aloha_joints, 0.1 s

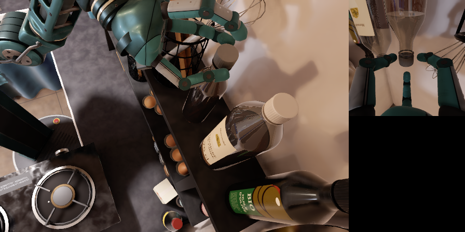R joints -17 97 53 -41 -87 -45, 791 121 837, 99 15 0, -13 85 50, 52, tips 0 -34 152, 30 18 152, -29 17 152. Torso joints 832. Camera 762 -108 1093, -2 38 -93, 93 35 13
[-0.297, 1.697, 0.921, -0.723, -1.516, -0.793, 0.35, 0.000, -0.034, 0.152, 0.030, 0.018, 0.152, -0.029, 0.017, 0.152, 0.832]

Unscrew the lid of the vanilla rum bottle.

[-0.321, 1.713, 0.869, -0.799, -1.514, -0.738, 0.35, 0.000, -0.034, 0.152, 0.030, 0.018, 0.153, -0.029, 0.017, 0.152, 0.832]
